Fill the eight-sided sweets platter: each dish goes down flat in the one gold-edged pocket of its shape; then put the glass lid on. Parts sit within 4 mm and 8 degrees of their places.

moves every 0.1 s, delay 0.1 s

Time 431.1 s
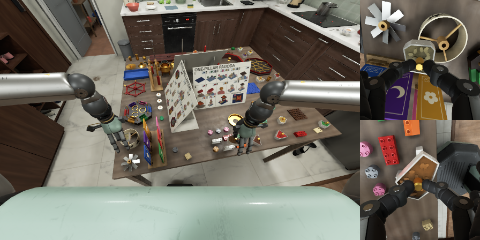C556 R574644321501600497515497401008t500484644i523578645m500510646r477578645e628539286 L424639321501600497469503595008t500513645i523419644m500487646r477419644e369534286 E500556

hold
hold
L501499499
R501500499
hold
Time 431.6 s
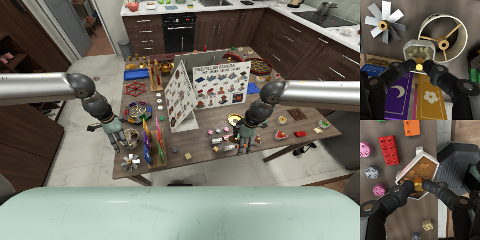C556 R574644321501600497515497401008t500484644i523578645m500510646r477578645e628539286 L424639321501600497469503595008t500513645i523419644m500487646r477419644e369534286 E500556

hold
hold
B499501499
B497503495
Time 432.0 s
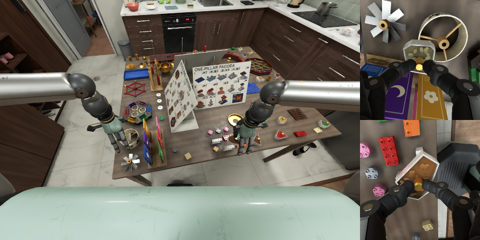C556 R574645321501600497515497401008t500484644i523578645m500510646r477578645e628539286 L424639321501600497469503595008t500513645i523419644m500487646r477419644e369534286 E500556

B495507490
R499498498 L500499498 B492512484
B488516478
B485519473
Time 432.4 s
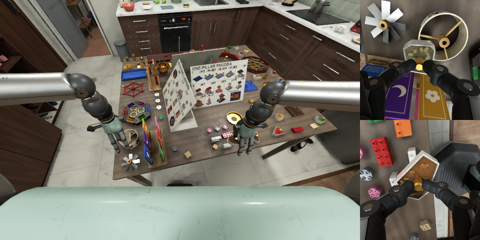C556 R574645320500600497515497401008t500484644i523578645m500510646r477578645e628539288 L424639321501600497469503595008t500513645i523419644m500487646r477419644e368534285 E500556

B483523468
B481526463
B479530457
B476533452
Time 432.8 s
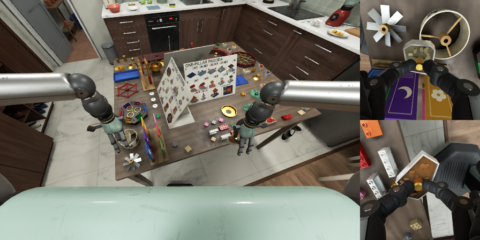C556 R574645321501600497515497401008t500484644i523578645m500510646r477578645e628539290 L424639321501600497469503595008t500513645i523419644m500487646r477419644e369534285 E500556

B474537449
B472540445
B470543440
B466545433
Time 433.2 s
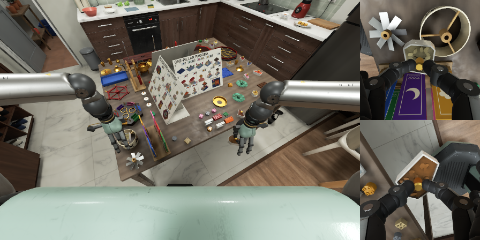C555 R575644322501600498515498401008t500484644i523578645m500510646r477578645e630539293 L425639322501600498469503595008t500513645i523419644m500487646r477419644e371535287 E500556

B464548430
B465550429
B466553427
B465556426
